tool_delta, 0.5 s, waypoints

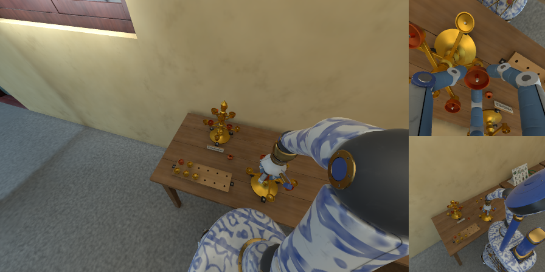R 271 613 270, 0 100 0, -95 0 31, 33, tips 0 -25 146, 22 11 146, -20 11 146. Base. Camera 828, 0 78 63, 100 0 0

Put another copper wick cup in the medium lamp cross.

R499501508501500500485t500508497i491494496m506496497 B500500500
